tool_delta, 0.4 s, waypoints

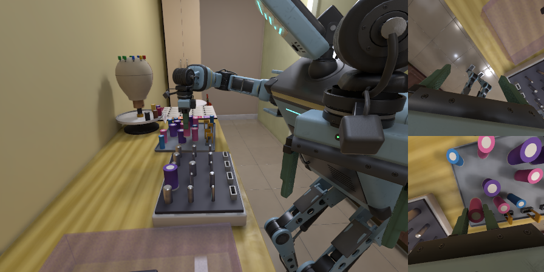R -85 300 873, 0 100 0, 4 0 100, 31. L 165 194 217, 0 100 0, -69 0 73, 110. Base. Camera 414, -1 38 93, 100 2 0

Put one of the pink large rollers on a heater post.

R498450430500500498496 L500500500500500501500 B500501500
